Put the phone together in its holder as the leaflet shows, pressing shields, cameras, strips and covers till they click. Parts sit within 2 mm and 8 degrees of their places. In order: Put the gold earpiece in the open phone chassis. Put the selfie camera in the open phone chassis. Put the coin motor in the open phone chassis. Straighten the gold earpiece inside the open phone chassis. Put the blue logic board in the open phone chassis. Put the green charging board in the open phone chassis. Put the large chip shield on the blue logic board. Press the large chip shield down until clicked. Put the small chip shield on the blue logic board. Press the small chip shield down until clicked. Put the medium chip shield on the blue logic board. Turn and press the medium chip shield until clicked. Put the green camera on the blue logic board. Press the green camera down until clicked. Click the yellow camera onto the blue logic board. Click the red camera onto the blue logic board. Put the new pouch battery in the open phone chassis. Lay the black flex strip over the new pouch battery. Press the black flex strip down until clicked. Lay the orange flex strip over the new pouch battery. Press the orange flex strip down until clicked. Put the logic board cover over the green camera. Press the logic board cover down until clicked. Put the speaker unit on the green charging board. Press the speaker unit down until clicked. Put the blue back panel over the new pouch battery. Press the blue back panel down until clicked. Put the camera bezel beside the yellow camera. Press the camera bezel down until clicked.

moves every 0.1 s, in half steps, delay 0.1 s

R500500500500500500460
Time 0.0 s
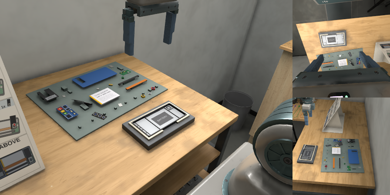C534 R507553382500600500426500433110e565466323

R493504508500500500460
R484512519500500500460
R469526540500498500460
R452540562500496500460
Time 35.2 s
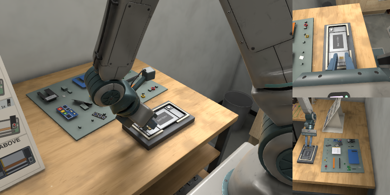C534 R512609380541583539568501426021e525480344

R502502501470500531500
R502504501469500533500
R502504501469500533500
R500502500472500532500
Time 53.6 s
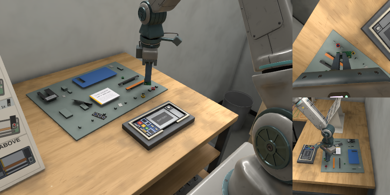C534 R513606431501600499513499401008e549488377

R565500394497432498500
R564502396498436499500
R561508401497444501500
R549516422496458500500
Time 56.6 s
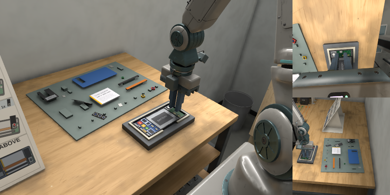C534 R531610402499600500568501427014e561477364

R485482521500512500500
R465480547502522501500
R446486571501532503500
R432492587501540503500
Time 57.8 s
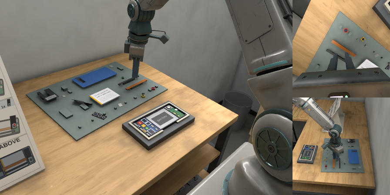C534 R494606450495600503484502401022e537502388

R426500598501552505500
R431502592501546505500
R435508585501538505500
R448516567500530504500
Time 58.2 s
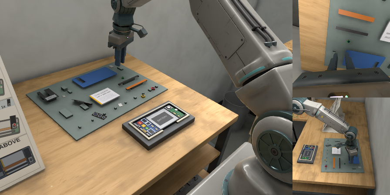C534 R478607470493600505449501414022e526524397

R463526546501522503500
R482522526502514501500
R492510509
hold
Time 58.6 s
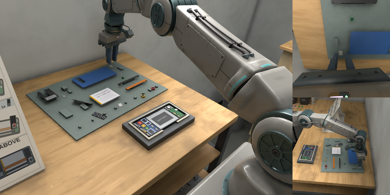C534 R472612478492600506437499422022e522540400

hold
hold
R501512503501502503500
R500522504501506503500
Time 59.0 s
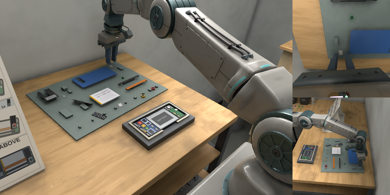C534 R472612478492599506437500422022e522539400

R500526504500506500500
R499524502500506500500
R499514502
R500504500
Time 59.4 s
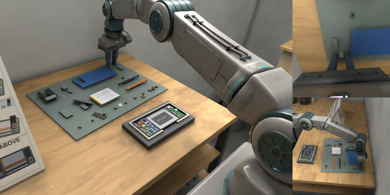C534 R472617479491599506434499425022e521542401

hold
R500500500500500500489
hold
hold
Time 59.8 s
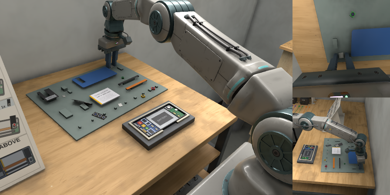C534 R472617479491599507434499425013e521542401

hold
R500500500500500500497
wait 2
R500498500
R500496500
R500492500
R502484497
R507468484
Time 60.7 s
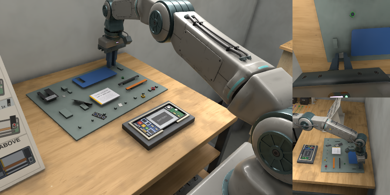C534 R472616479491599506434499425013e522541401

R514454469500502500500
R522458443
R531472421500502500500
R538484404500502500500
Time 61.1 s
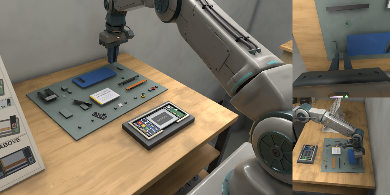C534 R475608470491599507433499426013e525518393

R545494394498504499500
R548500389498504499500
R547502386498504499500
R547502386
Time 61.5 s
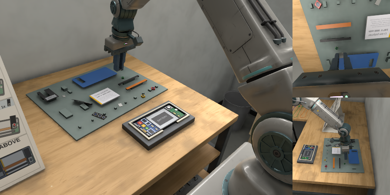C534 R484606448491599508431499427013e531497380

R546502388498502499500
R546502388498504499500
R544500387498504499500
R543500388498504499500
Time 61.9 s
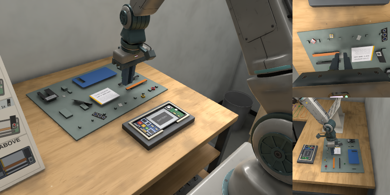C534 R494607423492599508429500429013e536484367

R543502388
R545502389498502499500
R543500388498504499500
R542502390
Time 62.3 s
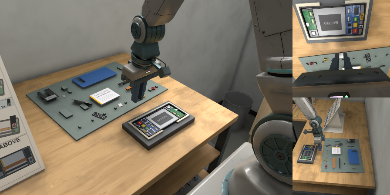C534 R504607399492599508428500431013e542476353

R542506395500502500500
R534514416
R522520443
R510518471
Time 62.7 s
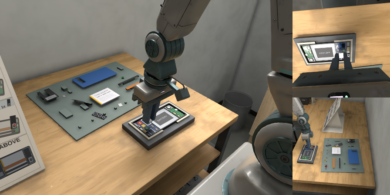C534 R512609379492599508427500432013e544472345

R504510489498502499500
hold
hold
R499500502
